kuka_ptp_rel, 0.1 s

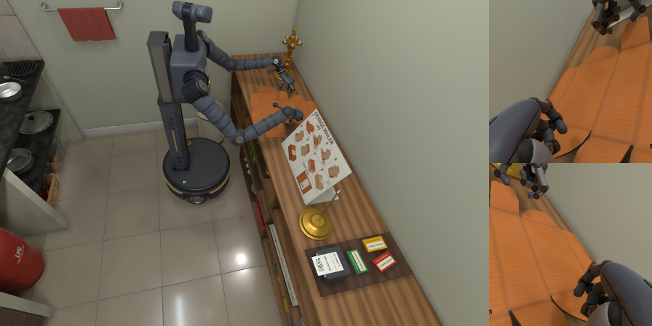R joints 39 16 -28 79 48 -62 -22, 653 -83 38, 15 14 -98, 70 68 21, 30, tips 14 15 107, 16 76 107, 6 44 75, -10 40 66, -21 39 60. L joints 37 24 -18 76 60 -66 -37, 657 198 37, 15 -15 -98, -68 70 -21, 30, tips 15 -15 107, 16 -76 107, 6 -43 75, -10 -40 66, -21 -39 59. Torso joints 626. Base. Camera 189 -1262 1186, 9 59 -80, 100 -6 7

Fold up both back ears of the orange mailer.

R: PTP_REL {A1 0.66, A2 -0.75, A3 -0.40, A4 0.23, A5 -0.83, A6 -0.59, A7 1.16}
R: GRIP(27.9)
L: PTP_REL {A1 0.40, A2 -0.55, A3 -0.53, A4 0.93, A5 -0.95, A6 -0.39, A7 1.61}
L: GRIP(27.7)
